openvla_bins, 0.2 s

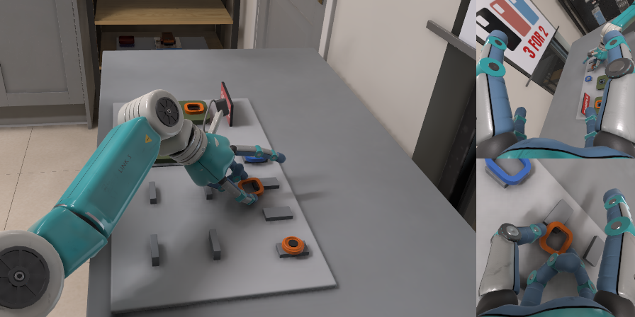R 13 44 815, 63 46 62, 26 63 -73, 37, tips 0 -24 123, 73 0 123, 0 27 125, 17 0 79. L -236 -492 923, 63 52 -58, -76 28 -58, 126, tips 0 73 123, 73 0 123, 0 -73 123, -73 0 123. Base. Camera 511, 6 -83 -55

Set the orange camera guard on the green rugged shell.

128 119 123 127 128 128 68 128 128 128 128 128 128 128 128 128 128 128 128 128 128 128 128 128 128 255 128 128 128 128 128 128 128 128 128 128 128 128 128 128 128
